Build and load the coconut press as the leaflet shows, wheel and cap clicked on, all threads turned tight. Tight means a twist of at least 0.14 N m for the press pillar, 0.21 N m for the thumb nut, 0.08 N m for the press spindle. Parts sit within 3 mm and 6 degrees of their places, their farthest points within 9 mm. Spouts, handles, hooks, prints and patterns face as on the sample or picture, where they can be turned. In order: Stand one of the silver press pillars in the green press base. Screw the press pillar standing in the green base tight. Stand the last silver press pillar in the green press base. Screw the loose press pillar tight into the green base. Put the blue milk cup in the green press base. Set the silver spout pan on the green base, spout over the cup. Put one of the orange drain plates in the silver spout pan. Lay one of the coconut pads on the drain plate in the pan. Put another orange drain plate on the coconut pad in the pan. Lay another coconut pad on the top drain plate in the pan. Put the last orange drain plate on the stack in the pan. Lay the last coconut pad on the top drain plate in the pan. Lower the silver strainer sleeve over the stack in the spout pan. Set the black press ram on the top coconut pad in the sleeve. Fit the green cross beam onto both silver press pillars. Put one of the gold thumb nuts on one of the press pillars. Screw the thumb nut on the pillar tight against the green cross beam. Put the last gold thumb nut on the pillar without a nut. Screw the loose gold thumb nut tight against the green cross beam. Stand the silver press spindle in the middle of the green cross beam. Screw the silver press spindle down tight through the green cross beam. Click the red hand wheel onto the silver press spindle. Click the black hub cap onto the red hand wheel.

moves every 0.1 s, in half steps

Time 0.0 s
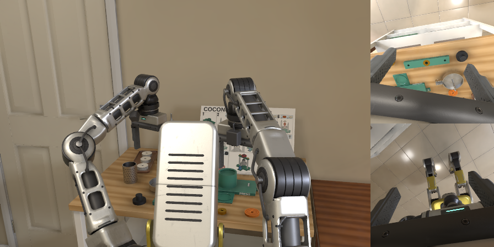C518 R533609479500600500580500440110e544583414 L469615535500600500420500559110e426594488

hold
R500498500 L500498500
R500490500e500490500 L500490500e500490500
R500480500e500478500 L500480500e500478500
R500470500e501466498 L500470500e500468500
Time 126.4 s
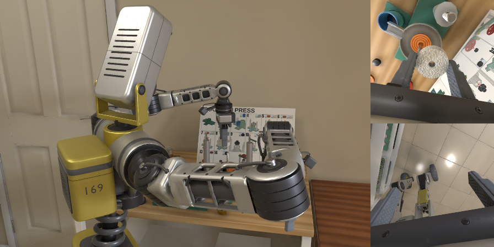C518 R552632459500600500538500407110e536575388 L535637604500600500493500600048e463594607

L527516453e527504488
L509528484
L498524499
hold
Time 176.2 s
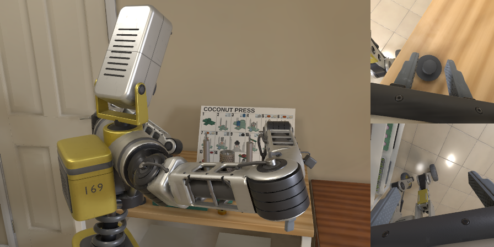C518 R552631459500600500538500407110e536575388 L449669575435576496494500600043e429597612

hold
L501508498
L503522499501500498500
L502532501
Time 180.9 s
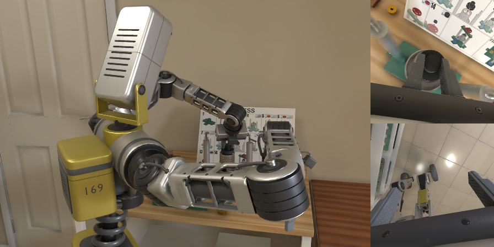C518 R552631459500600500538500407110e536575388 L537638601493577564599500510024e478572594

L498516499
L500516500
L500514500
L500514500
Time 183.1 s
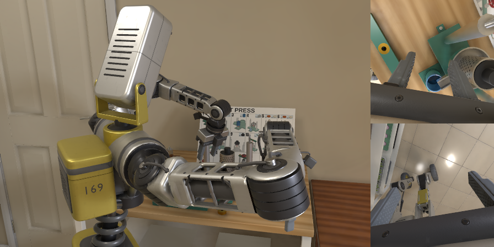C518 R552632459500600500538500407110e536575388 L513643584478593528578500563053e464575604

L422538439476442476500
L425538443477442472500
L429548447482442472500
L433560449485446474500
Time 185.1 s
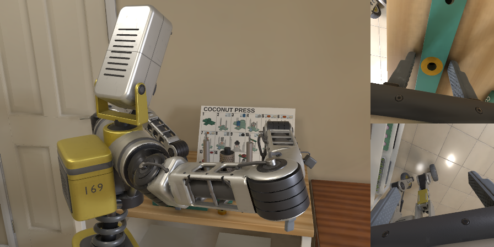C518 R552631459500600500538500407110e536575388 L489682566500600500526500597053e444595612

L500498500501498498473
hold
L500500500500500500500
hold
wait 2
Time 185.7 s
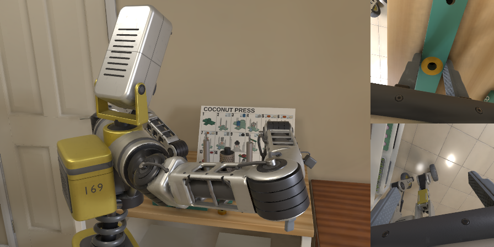C518 R552631459500600500538500407110e536575388 L489681566500600500525500597036e443595612

L500482500
L504460502
L520436513
L539418526
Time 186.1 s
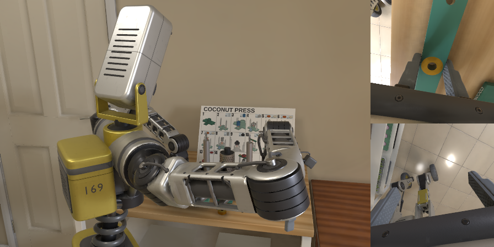C518 R552631459500600500538500407110e536575388 L491674567500600500525500597036e441592612

L557408540
L567406547e508458497
L570406548e520460494
L570406548e526464492
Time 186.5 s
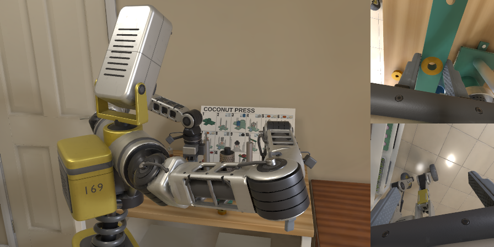C518 R552631459500600500538500407110e536575388 L505653577500600499525501597036e443584611

L569406548e529462489
L569406548
L570404548501498498500
L570406550
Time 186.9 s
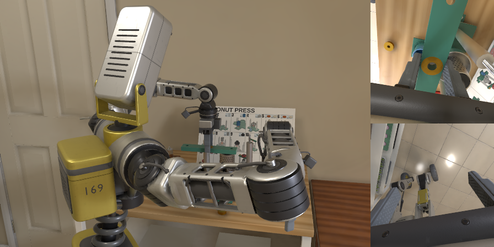C518 R552631459500600500538500407110e536575388 L520633588500600499525501597036e451576609

L570406550
L567412547e557464470
L557448540e551474472
L543488532
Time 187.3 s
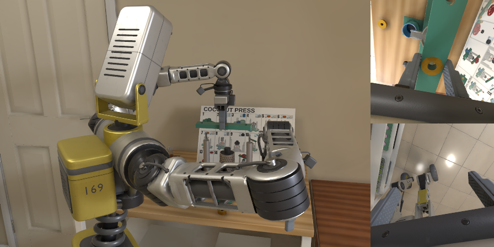C518 R552631459500600500538500407110e536575388 L534616598500600499525501597036e462569603

L524518519
L508530508
L500522500
hold
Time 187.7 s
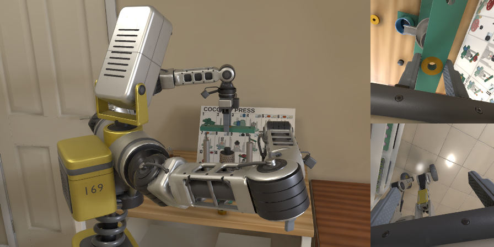C518 R552631459500600500538500407110e536575388 L537621600500600500524500597036e465572602

hold
hold
L497506501500498500500
L497512501
L500516500
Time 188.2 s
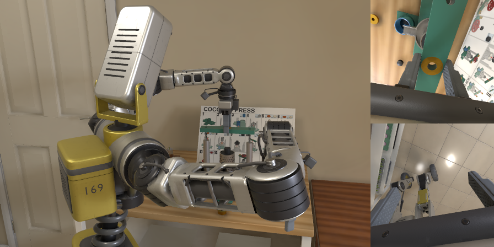C518 R552631459500600500538500407110e536575388 L537622600501600500523500597036e464572603

L500518500
L500528500
L500538500
L498534499
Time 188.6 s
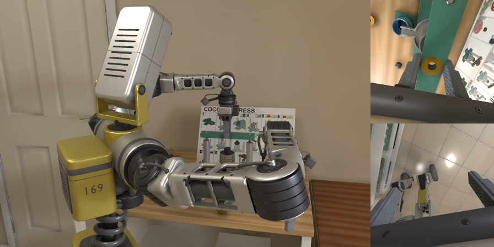C518 R552631459500600500538500407110e536575388 L537629600500600500523500597036e464575604

L498522499
L500510500
hold
hold
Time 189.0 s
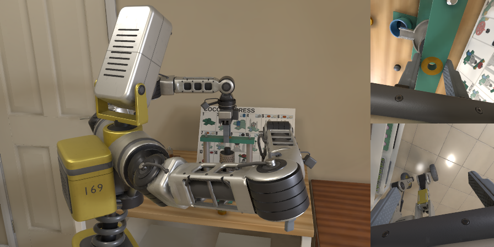C518 R552631459500600500538500407110e536575388 L537631600501600500523500597036e464577604

hold
L500504500499500502512
hold
hold
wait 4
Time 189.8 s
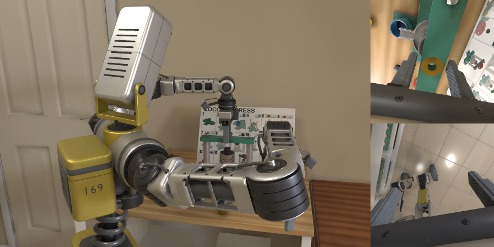C518 R552632459500600500538500407110e536575388 L537632600500600499523501597048e464577604

hold
L500490500
L500474500
L498462486500494500500e498476495
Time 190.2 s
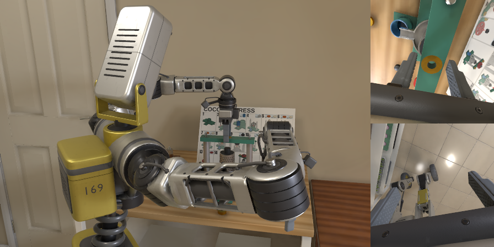C518 R552631459500600500538500407110e536575388 L537630600500600499523501597048e465576604

L492462459500482500500
L486478428502466501500
L480502402500454500500
L477520387500448500500
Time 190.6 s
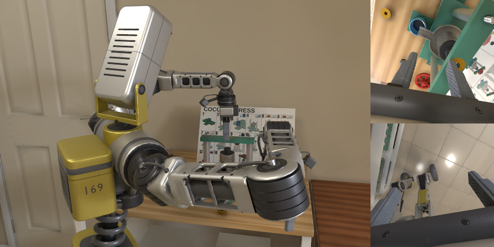C518 R552631459500600500538500407110e536575388 L534625586500600500500500600048e464571603

L475524382500444500500e515484487
L476532385500446500500e523484482
L478544390498448499500e531490479
L480566406497454501500
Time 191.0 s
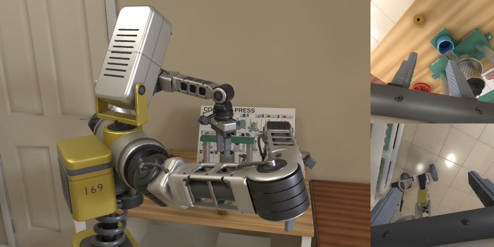C518 R552631459500600500538500407110e536575388 L529632561500600501461499592048e469569599

L486588428497464501500
L492608455498478499500
L496618479498490499500e534548491
L499614493
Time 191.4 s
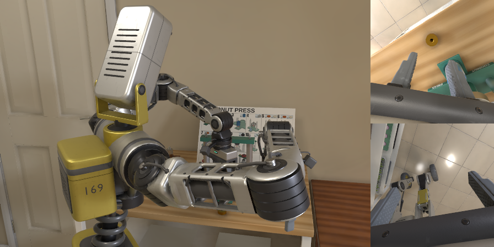C518 R552631459500600500538500407110e536575388 L527655550500600500445500584048e477576596

L501604498
L500584500
L499558502
L500532500
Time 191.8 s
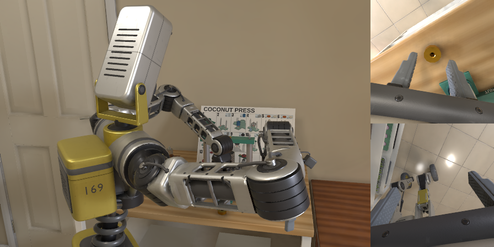C518 R552631459500600500538500407110e536575388 L527673549500600499445500584048e481586595

L500514500
L500502500
hold
hold
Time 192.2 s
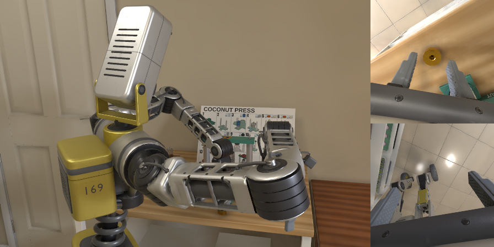C518 R552631459500600500538500407110e536575388 L527675549500600500445500584048e482587595

hold
L502512501
L502526501e510506491
L500532500502500501500e510512493
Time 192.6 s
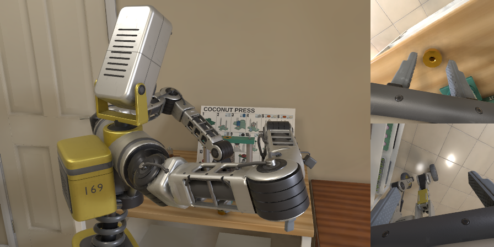C518 R552631459500600500538500407110e536575388 L527678549500600499445500584048e482588595

L500526500e506514496
L498516499
hold
hold
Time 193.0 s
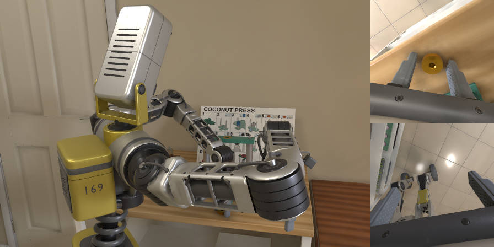C518 R552631459500600500538500407110e536575388 L527682549499600500445500584048e483590594

L500498500501500498474
hold
hold
L502502501
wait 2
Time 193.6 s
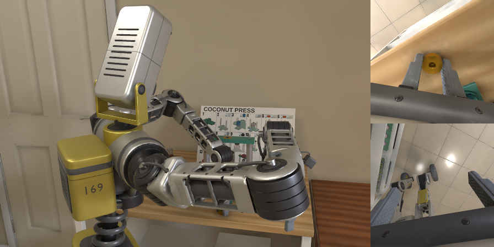C518 R552631459500600500538500407110e536575388 L527681549500600501445500584030e483590594

L500482500500500500490
L500458500
L501428503500496500500
L505408509499492502500e478448510
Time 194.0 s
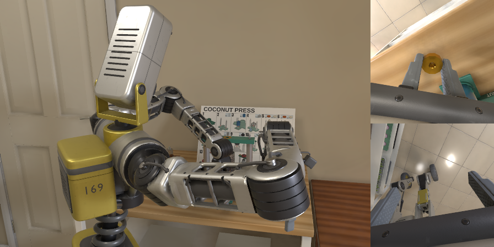C518 R552631459500600500538500407110e536575388 L527673550500600501444500583030e481586595

L520400529499474502500e477446507
L535404550500454500500
L545412566500440500500
L548420569500436500500
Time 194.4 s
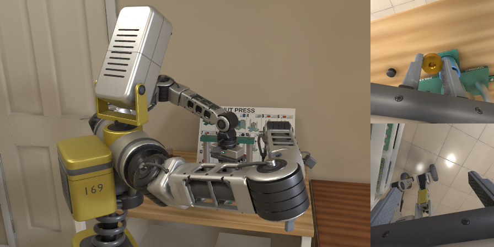C518 R552631459500600500538500407110e536575388 L534652560500600500421500562030e476576597

L550424570500434500500
L551422573502434501500e503472488
L551422573502434501500e511470481
L550424570503434499500e517474477
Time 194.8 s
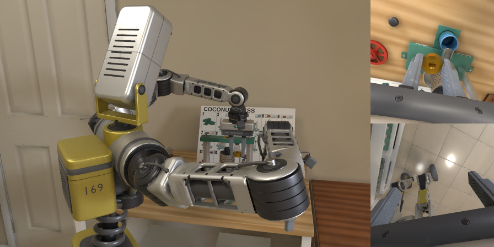C518 R552631459500600500538500407110e536575388 L545635575499600500401499516030e476570595

L549426572501434498500e522482475
L549426572500436500500e533486464
L545436566500440500500
L539454554503450499500
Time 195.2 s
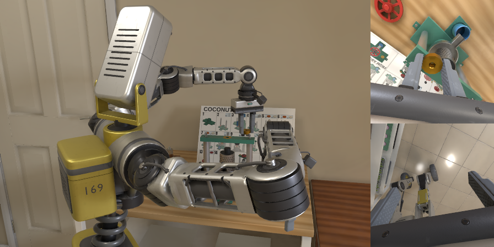C518 R552631459500600500538500407110e536575388 L555619591499600499405499468030e483567588

L523492532503470499500
L508522512
L501524503
L499508502500500500500
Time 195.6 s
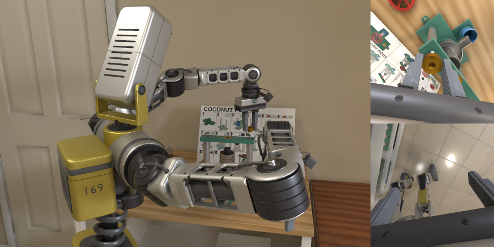C518 R552631459500600500538500407110e536575388 L558620595499600501410499456030e487570586

hold
hold
L501504498
L501510498
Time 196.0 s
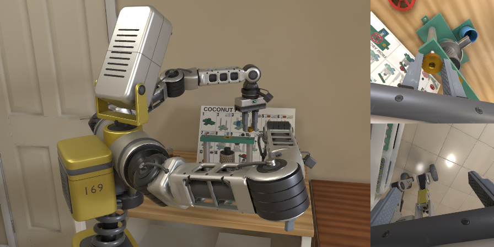C518 R552631459500600500538500407110e536575388 L558621595499600500410499456030e487570586

L501514498
L500516500
L498516499
L498514499
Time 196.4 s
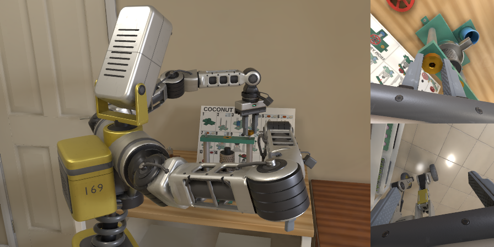C518 R552631459500600500538500407110e536575388 L558624595499600500410499456030e486571587

L500514500
L500514500
L500508500
hold
hold
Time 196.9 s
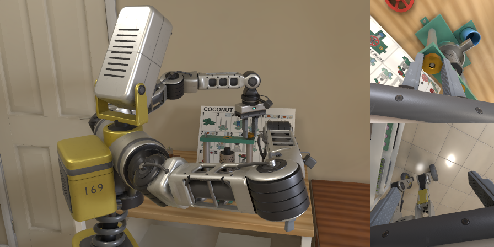C518 R552631459500600500538500407110e536575388 L558626594499600500410500456029e486572587

L499502502500546500500
L499502502500590500500e499500502
L500502500500606500500
L500502500502608501500
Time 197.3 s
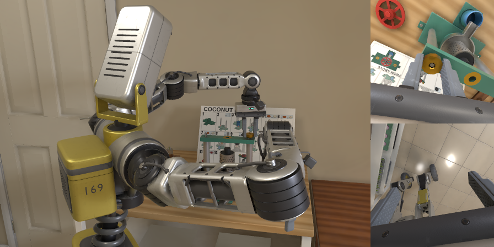C518 R552631459500600500538500407110e536575388 L558626594499600500400499507029e486572587

L500502500500610500500
L500502500500608500500e496504505
L500502500501608498500
L502502501500610500500
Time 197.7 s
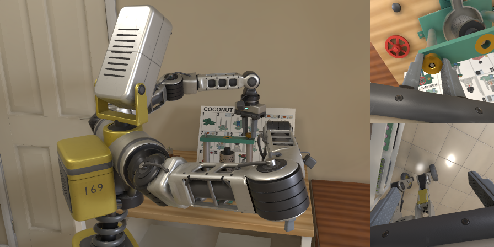C518 R552631459500600500538500407110e536575388 L558626595500600501437500578029e485574589

L502502501500610500500e497504501
L502502501501608498500
L503502499500608500500
L503502499500608500500
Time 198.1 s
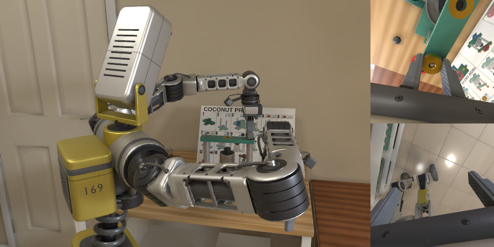C518 R552631459500600500538500407110e536575388 L558626595500600500514500599029e486575589

L501502498501608498500e500502504
L501502498500610500500
L501502498500610500500
L501502498500608500500e500504500
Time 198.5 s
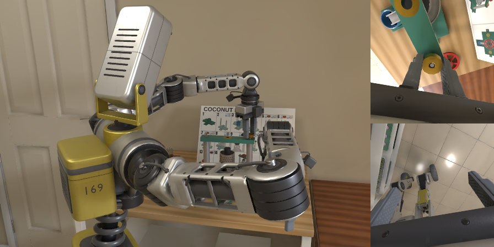C518 R552631459500600500538500407110e536575388 L558626595501600500582500557029e485577590

L501502498500608500500
L501502498500610500500
L501502498500610500500
L499502497500608500500e500500500
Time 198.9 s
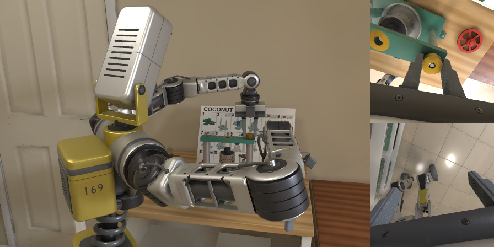C518 R552631459500600500538500407110e536575388 L558626595500600499598500479029e486578590

L499502497500608500500
L499500497500610500500
L499500497500610500500
L499500497500600500500e500500500
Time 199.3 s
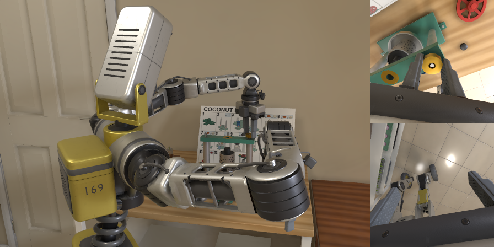C518 R552631459500600500538500407110e536575388 L558626595500600499552500414029e486579589

L499500497500562500500
L498500499500524500500
hold
hold
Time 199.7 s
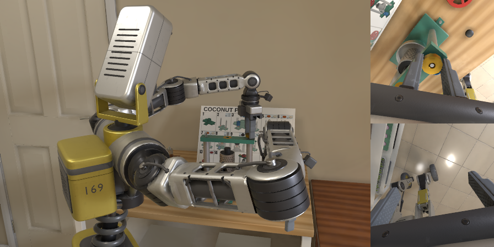C518 R552631459500600500538500407110e536575388 L558626595500600499525500403029e486578589

L499500497500498500513
L499500497500488500500
L499500497500450500500
L500500500500412500500
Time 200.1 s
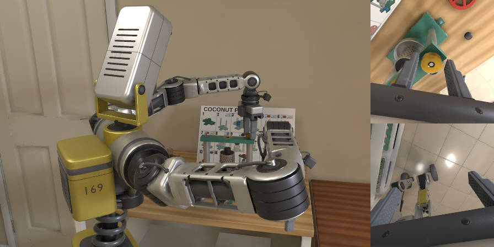C518 R552631459500600500538500407110e536575388 L558626594499600499541500409042e486579589

L500500500500394500500e500494500
L500498500500390500500
L500498500500390500500
L500500500500390500500e496494500
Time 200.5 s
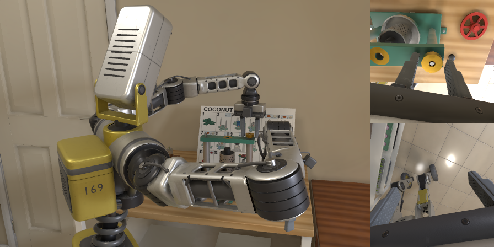C518 R552631459500600500538500407110e536575388 L558626594500600499594500467042e486578590

L500502500500388500500
L500500500500388500500
L502500501500390500500e499494497
L501500503500390500500
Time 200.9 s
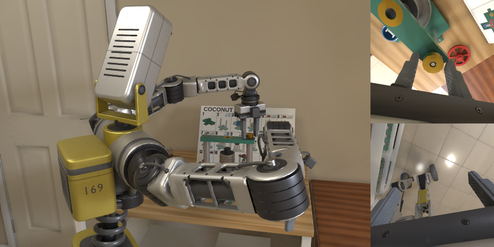C518 R552631459500600500538500407110e536575388 L558627594500600500588500547042e486577589

L500498500500390500500
L498500499500390500500e498492499
L500500500500390500500
L500500500500390500500
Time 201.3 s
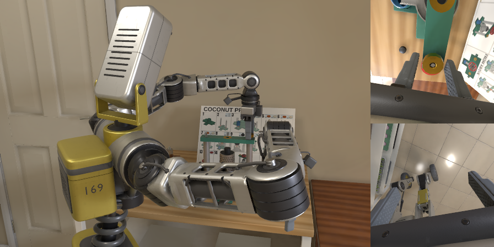C518 R552631459500600500538500407110e536575388 L558626594500600500524499597042e486575589

L500500500500390500500e497492497
L500500500501390498500
L500498500501390498500
L500500500498390499500e502494496
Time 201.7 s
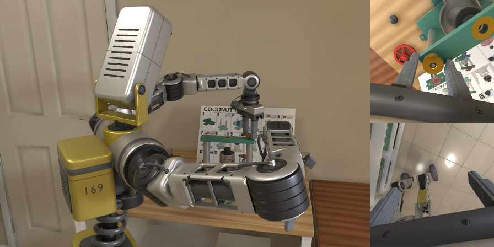C518 R552631459500600500538500407110e536575388 L558626594501600501445499583042e485574589

L500500500498390499500
L500500500500390500500
L500500500500390500500e502492495
L500500500500390500500
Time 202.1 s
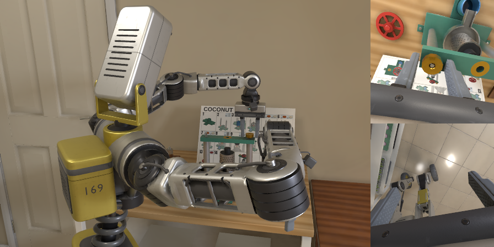C518 R552631459500600500538500407110e536575388 L558626594500600501401499516042e486573588

L500500500500390500500
L498502499498390499500e503492497
L500502500498390499500
L500498500500398500479
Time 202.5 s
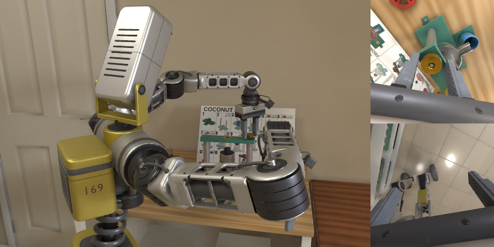C518 R552631459500600500538500407110e536575388 L558627594499600500422499438042e486571587

L500500500500434500500
L500500500500482500500
L498500499500542500500
L498500499500588500500e499500502
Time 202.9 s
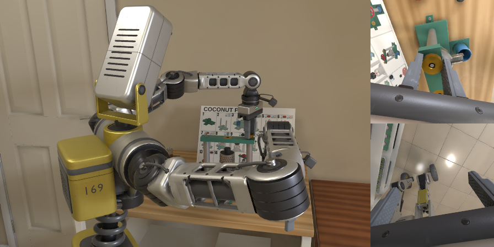C518 R552631459500600500538500407110e536575388 L558626594499600500433500426030e486572587

L498500499500608500500
L498500499500612500500
L500500500500612500500
L500500500500612500500e499502502
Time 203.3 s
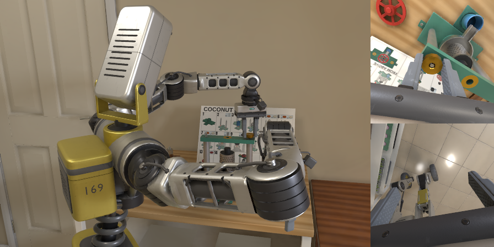C518 R552631459500600500538500407110e536575388 L558626594499600501400499500030e486573588

L500500500500610500500
L500500500500610500500
L500500500500612500500
L501500498501612498500e500502504
